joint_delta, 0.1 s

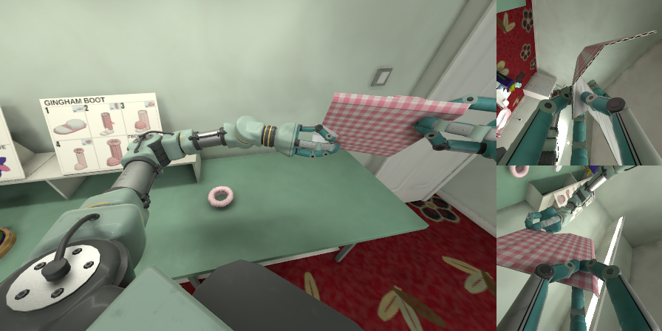R joints 73 45 -42 98 -57 72 98, 472 -89 505, -9 100 -4, -30 1 95, 0, tips 0 -6 145, 3 4 145, -10 2 146. L joints 75 50 -72 109 -36 26 -21, 522 34 389, 21 -98 0, 77 17 61, 2, tips 0 11 147, 7 -5 148, -7 -4 148. Torso joints 366. Base. Head 30 40. Camera 100 42 630, 66 38 -65, 50 -87 0

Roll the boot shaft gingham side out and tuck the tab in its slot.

R500500500500500500500522t500518488i478485480m528488479 L469488555491418525326498t500483490i481512484m519511484 B500500500 E499501
